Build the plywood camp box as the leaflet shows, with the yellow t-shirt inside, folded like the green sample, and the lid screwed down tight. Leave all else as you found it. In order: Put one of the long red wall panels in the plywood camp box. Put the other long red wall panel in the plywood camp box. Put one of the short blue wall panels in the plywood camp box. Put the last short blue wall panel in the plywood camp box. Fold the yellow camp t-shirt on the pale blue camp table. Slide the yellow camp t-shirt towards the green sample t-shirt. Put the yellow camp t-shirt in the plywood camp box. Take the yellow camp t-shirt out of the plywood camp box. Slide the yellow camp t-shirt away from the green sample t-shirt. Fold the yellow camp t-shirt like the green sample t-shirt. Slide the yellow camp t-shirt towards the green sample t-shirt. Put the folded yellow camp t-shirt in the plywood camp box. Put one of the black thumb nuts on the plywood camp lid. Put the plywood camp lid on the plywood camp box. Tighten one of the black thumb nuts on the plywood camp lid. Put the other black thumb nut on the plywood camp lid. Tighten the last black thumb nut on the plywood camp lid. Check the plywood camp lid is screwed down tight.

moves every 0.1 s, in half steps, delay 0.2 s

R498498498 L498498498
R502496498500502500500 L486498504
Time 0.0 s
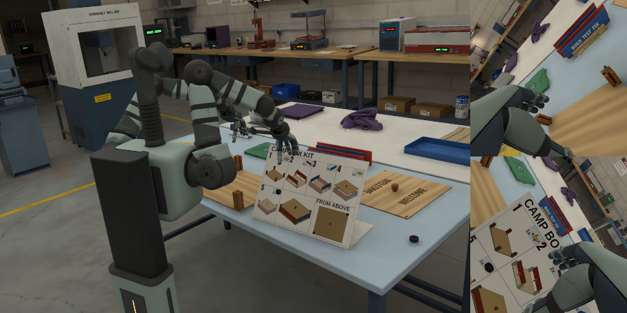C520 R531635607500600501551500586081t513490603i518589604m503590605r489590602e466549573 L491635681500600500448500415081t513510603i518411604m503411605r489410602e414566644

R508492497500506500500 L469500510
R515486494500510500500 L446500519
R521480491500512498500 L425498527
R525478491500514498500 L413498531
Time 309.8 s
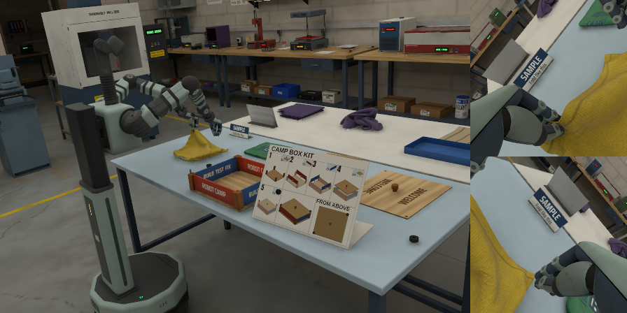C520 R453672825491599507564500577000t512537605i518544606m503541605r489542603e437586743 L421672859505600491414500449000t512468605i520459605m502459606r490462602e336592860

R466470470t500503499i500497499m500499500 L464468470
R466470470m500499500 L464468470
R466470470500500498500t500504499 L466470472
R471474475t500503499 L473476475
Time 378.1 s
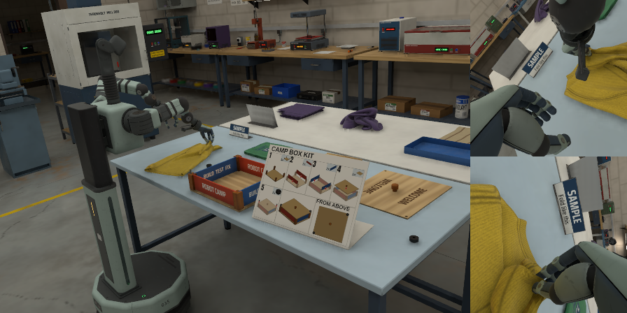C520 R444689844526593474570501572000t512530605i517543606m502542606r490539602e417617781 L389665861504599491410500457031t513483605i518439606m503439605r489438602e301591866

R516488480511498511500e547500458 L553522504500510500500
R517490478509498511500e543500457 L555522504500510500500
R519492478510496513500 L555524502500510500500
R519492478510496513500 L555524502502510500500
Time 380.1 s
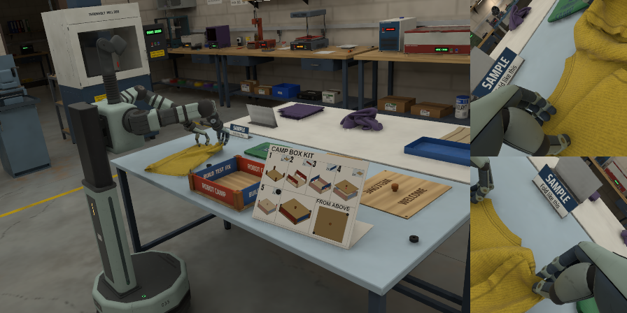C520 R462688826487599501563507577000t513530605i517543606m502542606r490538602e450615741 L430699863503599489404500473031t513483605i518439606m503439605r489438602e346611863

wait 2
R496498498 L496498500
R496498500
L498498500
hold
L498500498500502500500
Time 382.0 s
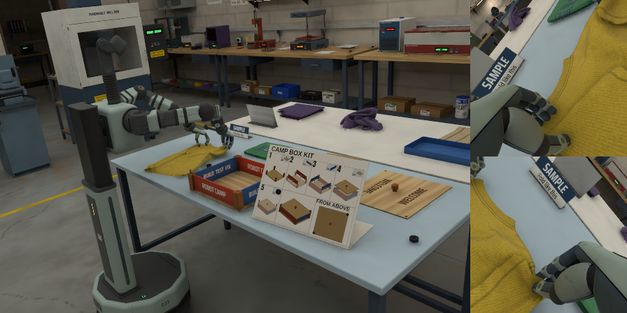C520 R468693820487599502562507578000t513530605i517543606m502542606r490538602e452619735 L430699863503599489404500473031t513483605i518439606m503439605r489438602e346611863

hold
R498498498
hold
hold
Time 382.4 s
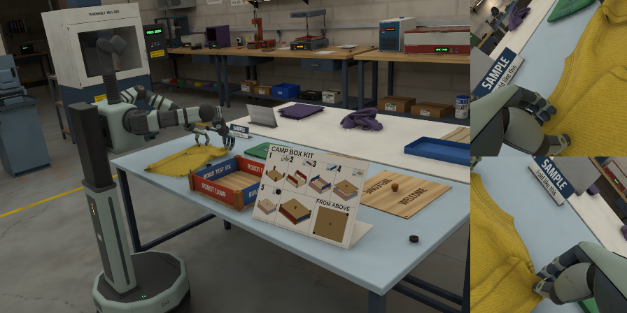C520 R470694818487599502562507578000t513530605i517543606m502542606r490538602e452619734 L430699863503599489404500473031t513483605i518439606m503439605r489438602e346611863

hold
R500502502
R503504506
R505508509
R508510513498500500500
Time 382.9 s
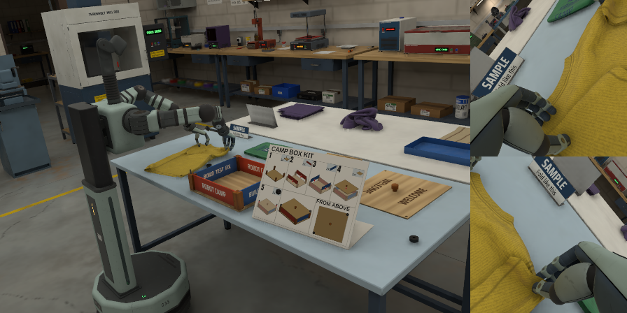C520 R470694819487599502562507578000t513530605i517543606m502542606r490538602e452619734 L430699863503599489404500473031t513483605i518439606m503439605r489438602e346611863

R507510509
R505506505
R502502502
hold
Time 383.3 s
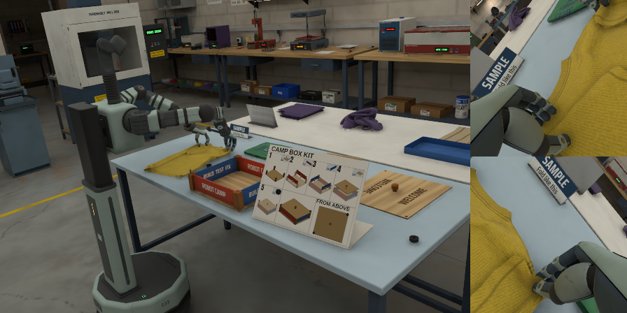C520 R472696821487599501562508578000t513530605i517543606m502542606r490538602e451620738 L430699863503599489404500473031t513483605i518439606m503439605r489438602e346611863

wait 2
R500498500t503524490m502494496
Rt502516494i500493497m501500498r499506501
R502500502t500500498i501507500m501511500r499514501
R504500502t500489499i500513499m501516500r499520500
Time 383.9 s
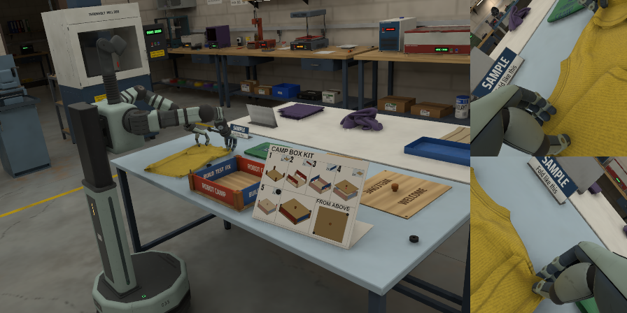C520 R472696822487599501562507578000t513530605i517543606m503543605r490539602e451621738 L430699863503599489404500473031t513483605i518439606m503439605r489438602e346611863

R504498502t500485500i500517500m501513499r500515499
R502498502i500515500m500511500r501507499
R502498504502502498500t500494500i500508500m500505500r501506499
R504498503
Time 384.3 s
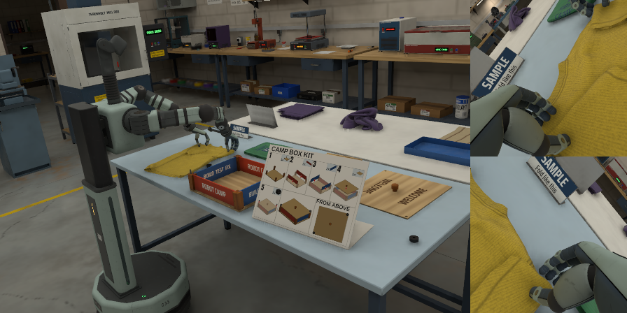C520 R473696822487599501562507578025t513520604i518557605m504558605r489557602e450621739 L430699863503599489404500473031t513483605i518439606m503439605r489438602e346611863

R504498502500500500500
R502498502i500499500
R502498502
hold
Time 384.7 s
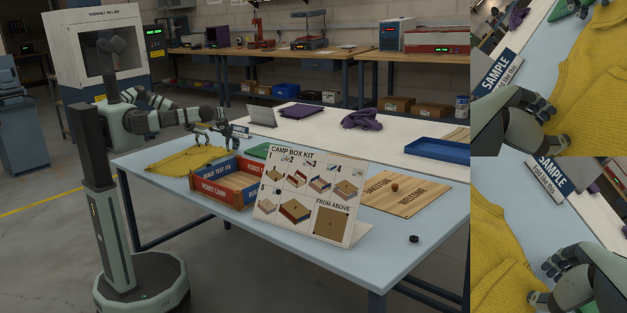C520 R474696823488599501563507578032t513517604i518562605m503561605r490562602e450621740 L430699863503599489404500473031t513483605i518439606m503439605r489438602e346611863

Rt500501500
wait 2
R500484498 L498480498
R500466498 L498460498
R497444494 L497438492502498498500
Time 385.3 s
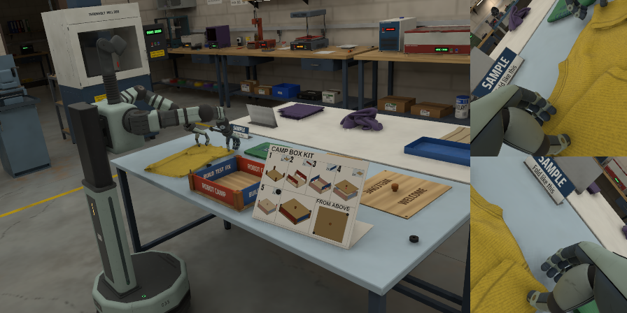C520 R475696824488599501563507578031t513517604i518561605m503561605r490562602e450621741 L430699863503599489404500473031t513483605i518439606m503439605r489438602e346611863

R497434488500498500500 L494428485502500500500e484462500
R498446482502492500500 L490436465502512500500
R500466480502484500500 L485458445500522500500
R501480476500478498500 L482476432500528500500
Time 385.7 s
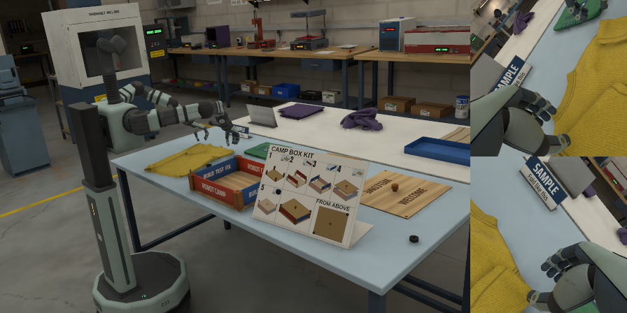C520 R475686823488599501562507578031t513517604i518561605m503561605r490562602e451615739 L430687862503599490404501473031t513483605i518439606m503439605r489438602e343603863

R499484474502478498500 L481484424502530500500
R499486472502478500500 L478488418502530500500
R498486468502478500500 L478488416500530500500
R498488468502478498500e505502473 L478488418500530500500
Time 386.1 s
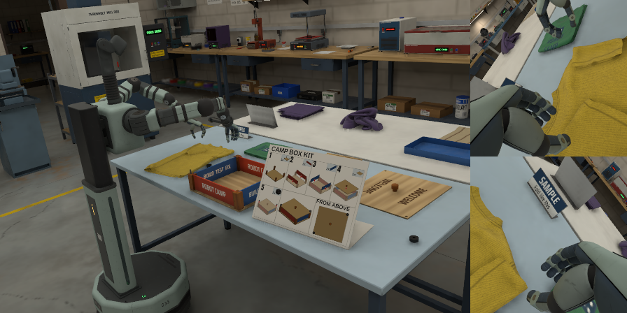C520 R475681818489599501551505586031t513517604i518561605m503561605r490562602e452612732 L426681848502600491400501492031t513483605i518439606m503439605r489438602e340598863

R498488470502478498500e505506471 L478488418500530500500
R498488470500476500500 L478488418500530500500
R498488470502476500500 L478488418500530500500e513496490
R498488470502478498500 L476488418500530500500
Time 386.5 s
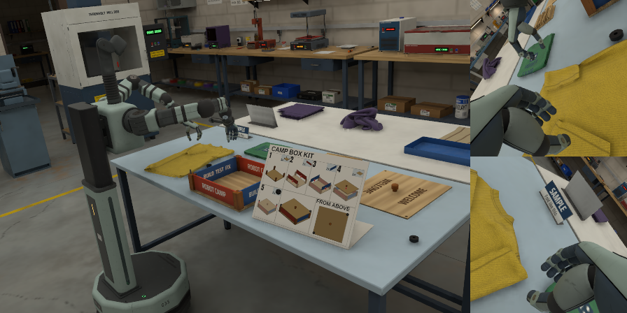C520 R475678811490599500536504593031t513517604i518561605m503561605r490562602e453612724 L422678830500600491401501514031t513483605i518439606m503439605r489438602e341594861

R498488468502478498500 L476488418500530500500
R496486470502478500500 L478488420502530500500
R498486470500478500500 L478488418502530500500
R498488470500478498500 L478488418500528500500
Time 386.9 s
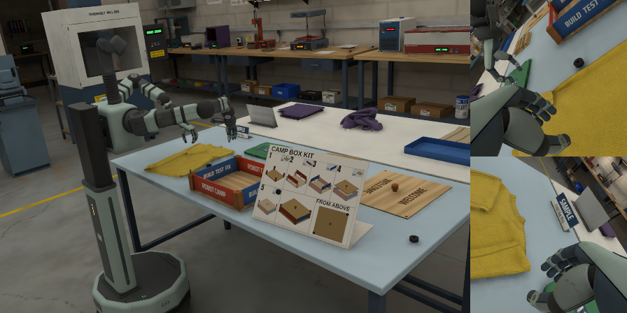C520 R475676805491600500519502598031t513517604i518561605m503561605r490562602e453611718 L417676813498600492407501536031t513483605i518439606m503439605r489438602e344592858

R498488470502478498500 L478488420500528500500
R496488470502478500500 L476488420500530500500
R498488470500478500500 L476488418500530500500e533498474
R498486470500478498500 L476488420500530500500
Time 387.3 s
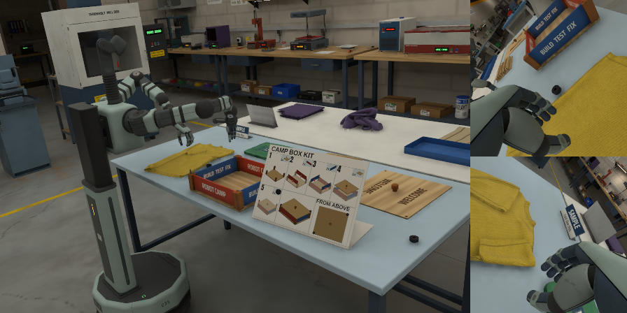C520 R475674798492600499502501600031t513517604i518561605m503561605r490562602e453609714 L413674795496600494417500556031t513483605i518439606m503439605r489438602e350589853

R497486472502478498500 L479490422500528500500
R495490476502482500500 L480490436500524498500
R498492482500488500500 L484492454500518498500
L491496477
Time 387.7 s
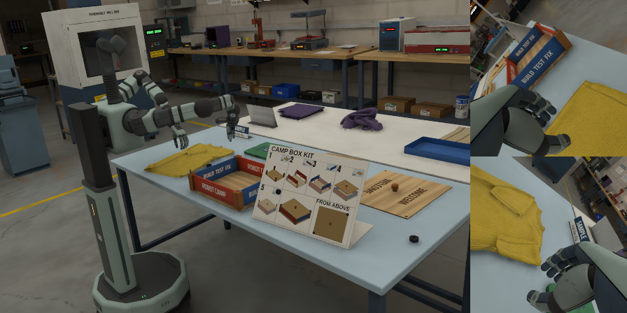C520 R475671792493600499486500599031t513517604i518561605m503561605r490562602e453607710 L408672778495600496431500573031t513483605i518439606m503439605r489438602e357587846

R496498500500498500500 L495498495500502500500
hold
hold
B500499501
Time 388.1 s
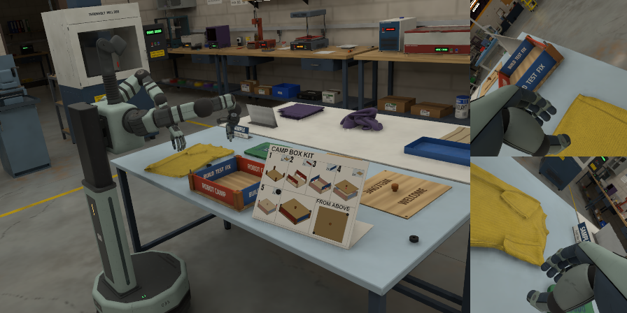C520 R475670790493600499480500598031t513517604i518561605m503561605r490562602e452606710 L406671771495600496438500578031t513483605i518439606m503439605r489438602e360586843

B498495508
B495488521
B492478537
B490470550
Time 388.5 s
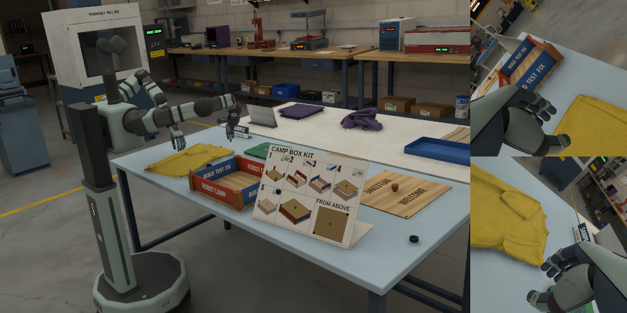C520 R475671790493600499479500598031t513517604i518561605m503561605r490562602e453606710 L406671772495600496437500578031t513483605i518439606m503439605r489438602e359586842

R499498494 B488464560
B487459568
B486457571
B487458570
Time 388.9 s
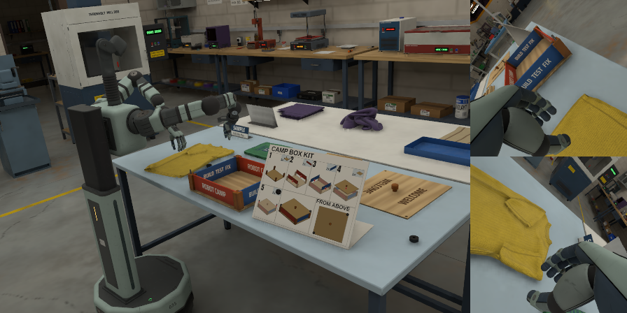C520 R472670798493600498466500594031t513517604i518561605m503561605r490562602e462606715 L407671770496600495427500568031t513483605i518439606m503439605r489438602e350586833

B488460566
B489464559
B490471549
B492479537
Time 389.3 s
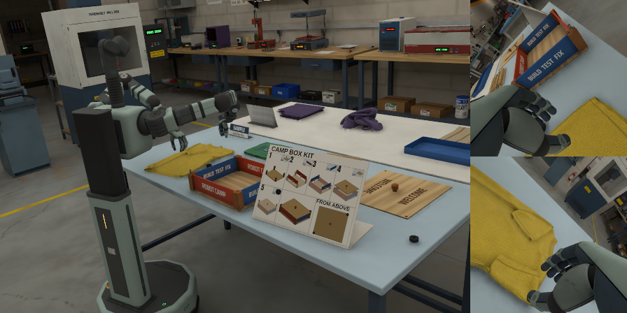C520 R467670809494600497447500585031t513517604i518561605m503561605r490562602e474606726 L409671768497600495414500551031t513483605i518439606m503439605r489438602e340586818

B495488521
hold
hold
hold
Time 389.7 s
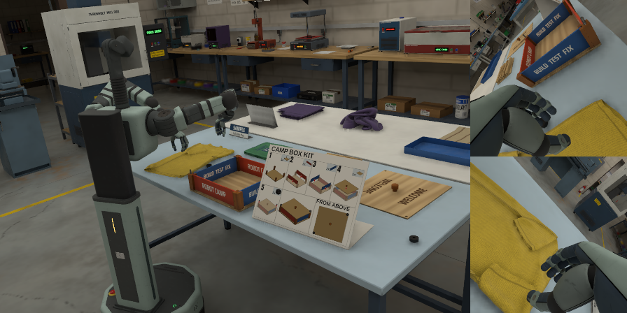C520 R463671814494600496437500578031t513517604i518561605m503561605r490562602e479606733 L410671767497600494409500541031t513483605i518439606m503439605r489438602e335586809

hold
hold
hold
hold
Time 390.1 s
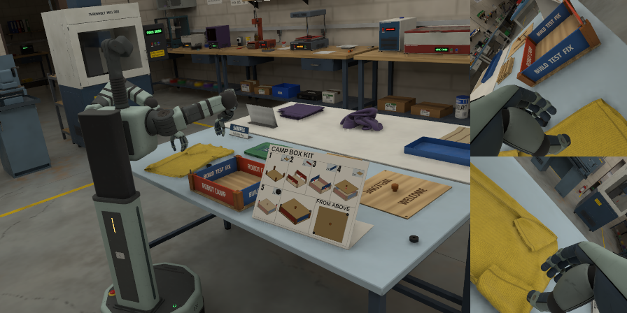C520 R462671815494600496437500578031t513517604i518561605m503561605r490562602e479606733 L409671767497600494409500541031t513483605i518439606m503439605r489438602e335586809

hold
R500506502500498500500 L499508492500504500500
R508516501502496502500 L502516484500508502500
R515528504505494505500 L507528475500512502500
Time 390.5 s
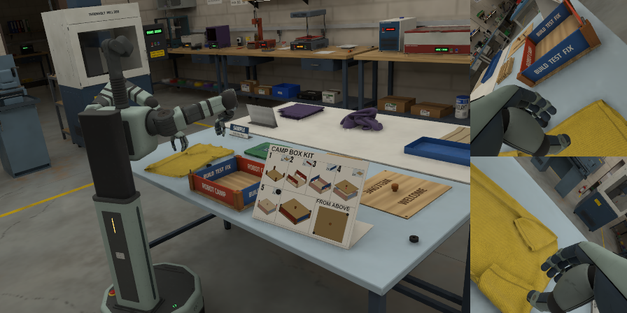C520 R463671814494600496437500578031t513517604i518561605m503561605r490562602e479606733 L409671767497600494409500541031t513483605i518439606m503439605r489438602e335586809

R517536506505494505500 L508536469500516504500
R517540508505492505500 L508538467500518504500
R519538508505492505500 L508538469500518504500
R517538506505492505500 L508538469500518504500
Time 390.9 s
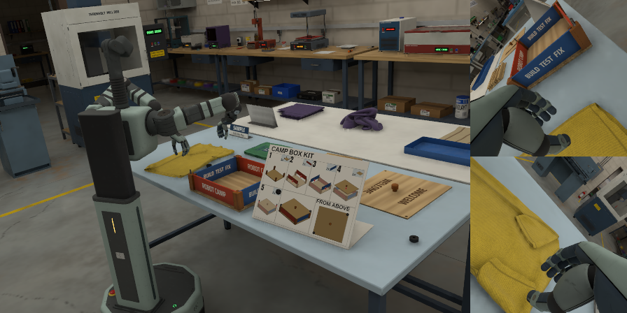C520 R466676816491600498435496576031t513517604i518561605m503561605r490562602e479610735 L411677762495600495413498549031t513483605i518439606m503439605r489438602e342590808

R515540506505492505500 L506540469500518502500
R511544505 L503544477500512502500
R504546502502498502500 L502546486
R500548500 L499548494500502500500
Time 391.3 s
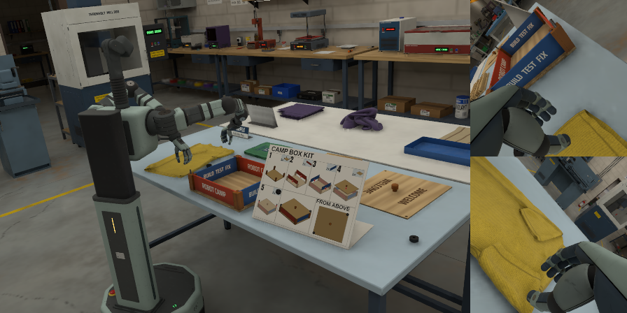C520 R470685818487599500430491571031t513517604i518561605m503561605r490562602e477615739 L413685756491600496420495560031t513483605i518439606m503439605r489438602e351595805

R498548498 L498548496
R498538498 L498540498
R498526498 L498528498e503530506
R496512498 L498514498e500520504
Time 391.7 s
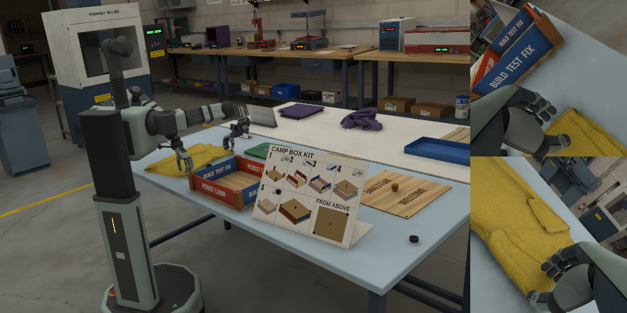C520 R471696818486599501430489570031t513517604i518561605m503561605r490562602e475621742 L414696754490599496422495562031t513483605i518439606m503439605r489438602e356603805

R496502498
hold
hold
hold
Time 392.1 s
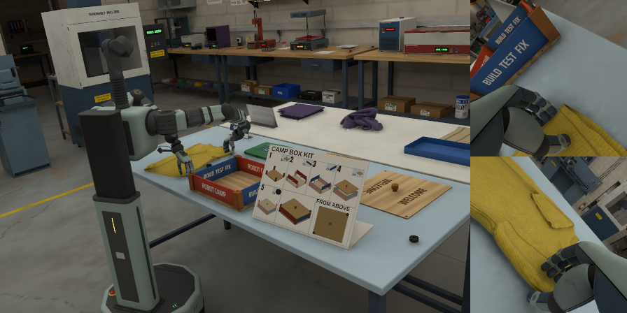C520 R471700818486599501429489570031t513517604i518561605m503561605r490562602e475623743 L414700754491599496422495562031t513483605i518439606m503439605r489438602e356607805

R496500498 L496502500498498496500
R496502498 L496506500495498493500m500499501
L496504500495500495500
R498502498 L496504500498500498500
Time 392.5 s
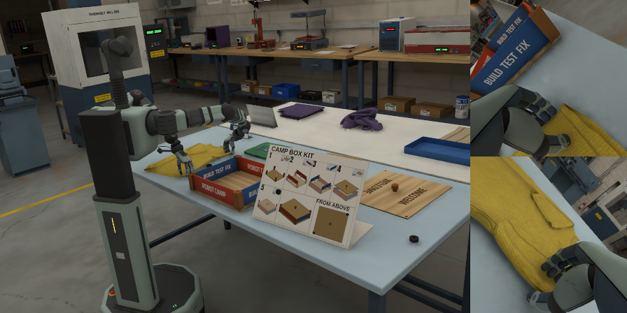C520 R471700818486599501430489570031t513517604i518561605m503561605r490562602e475623743 L414700754493600495421497562031t513483605i518439606m503439605r489438602e356607806

hold
Rm500501501
R498502498i500499500m500499501r500499500 Lt500498500i500503500m500501500r500502500
Rt500504500i500495500m500495500r500496500 Lt500495500i500506500m500505500r500505500
R496502500m500495500 L494504501i500506500
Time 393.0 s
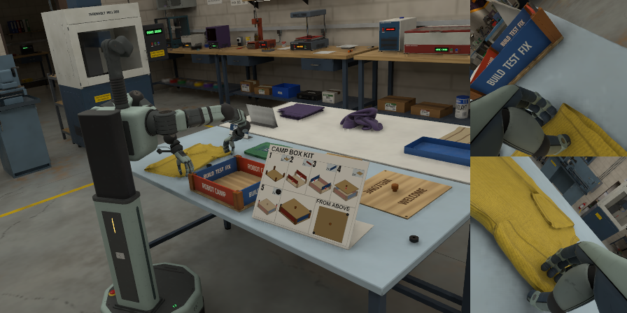C520 R471700818486599501430489570031t513518604i518561605m503561605r490562602e475624743 L414700754494600493421500562031t513483605i518439606m503439605r489438602e354608807

R494502501i500495500m500495500r500496500 Lt500495500i500506500m500505500r500505500
Rt500503500i500495500m500495500r500496500 L494504501t500495500i500506500m500505500r500505500
R496502498t499503500i500495500m500495500r500496500 Lt500495500i500506500m500505500r500505500
R496502500i500495500m500495500r500496500 L496504500t500495500i500507500m500505500r500505500
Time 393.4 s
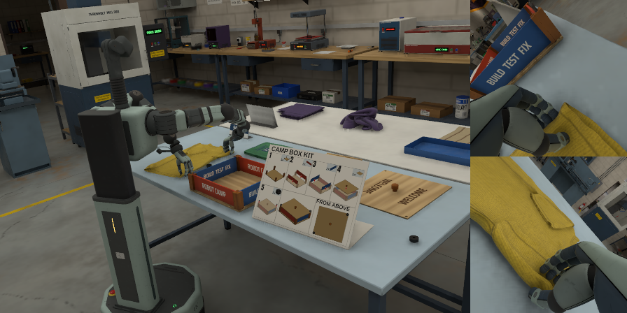C520 R470700819486599502429489570022t513521604i518556605m503556605r490558602e475624744 L413700754494600493421500562022t513480605i518446606m503444605r489444602e354608807

Rt500503500i500495500m500496500r500496500 L494504501t500494500i500507500m500505500r500505500
R498504498t500503500i500494500m500496500r500496500 Lt500494500i500507500m500505500r500505500
R496504500t500504500i500494499m500496500r500496500 L494504501t500493500i500507499m500505500r500505500
Rt500504500i500494499m500496500r500496500 Lt500493499i500507498m500505500r500505500
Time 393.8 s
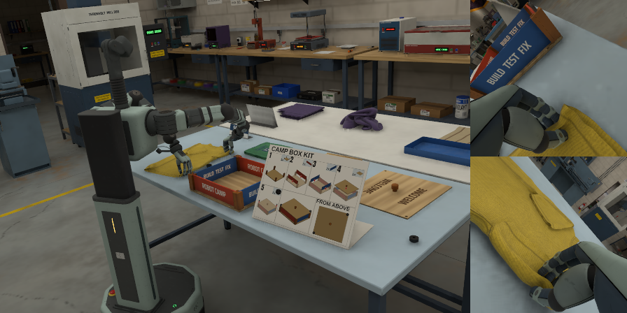C520 R470700819486599502429489570014t513524604i518550606m504551605r490553602e474624744 L413700755494600493421499562011t513476605i518454606m503450605r489450602e354608807

R496504498i500494500m500496501r500496500 L496504500t500492499m500506499r500505500
Rt500504500r500496500 L496504500t500497499m500506499r500505500
R498504498t500505500i500494499m500496501r500496500 Lm500506500r500506500
Rt500506500i500494498m500495500r500496500 Li499504499m500505500r500505500
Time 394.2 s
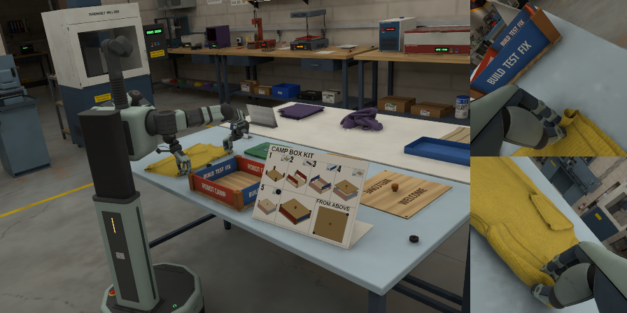C520 R469700820486599502429489570006t513527604i518544606m504547605r490548602e474624744 L412700755494600493421500562002t513472605i518458605m503456605r489456602e353608807

Rt500507500m500501500r500496500 Lt500492498i499503499m500501499
Rt500508498i499495498m500498499r500494500 L496504500t501483495i499508497m500502497
Rt501517494i498490496m500495498r500494500 Lt502475491i498512495m501505497
Rt502524490i497486494m500492497r500496500 Lt502475490m501506496
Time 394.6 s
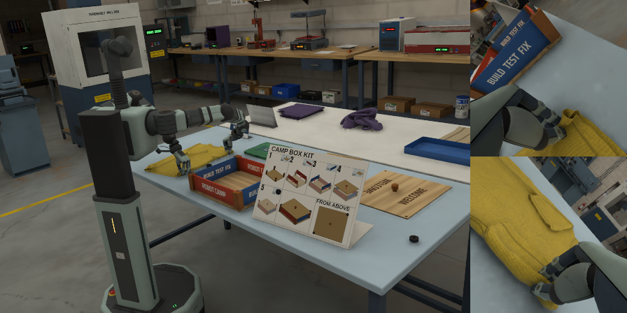C520 R469699820486599502429489570003t513528606i519542605m504545605r490543602e474624744 L412700755494600493421500562001t513472605i518459605m503459606r489461602e353608808

Rt502525489i498485493 Lt502475490i497513494
Lm500508496
Rm501494497
hold
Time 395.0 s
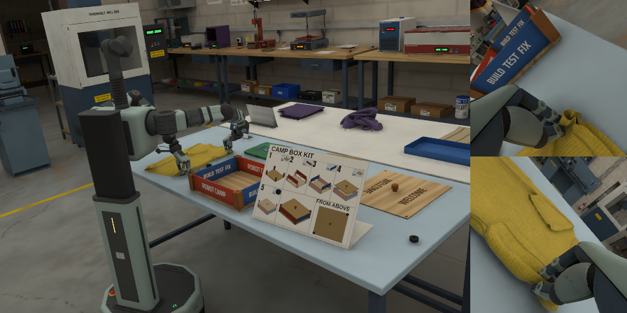C520 R469700820486599502429489570001t513528605i518540605m503543605r490538602e474624744 L412700755494600493421500562000t513470605i519459605m504458605r489462602e353608808

Rt503525490 L498504500
R498502498
R498496498m500494498 L496498500
R496488500 L496490500
R494476503498500498500 L494480501500500498500
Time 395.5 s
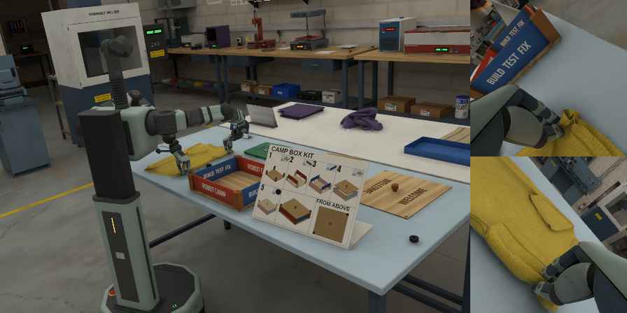C520 R469700820486599501429489570001t512529605i517541605m504543604r490538602e474624744 L412700755494600493421500562000t512470605i517458605m501459605r489462602e353608808

R491466505 L490470503
R485464510 L485470506
R480468515 L481474508500502500500
R478474517 L481478510
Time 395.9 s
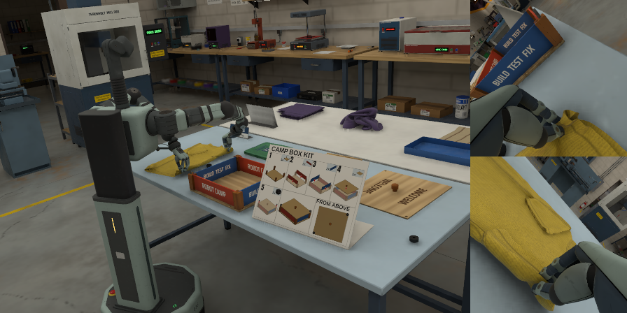C520 R468695821487599500429491570000t512529605i517541605m503542605r490538602e474621744 L411695756495600493421500562000t512470605i517458605m501459605r489462602e351605808

R476476517 L479480513
R476476517 L477482513
R476476517 L477482511
R479480513 L481486510
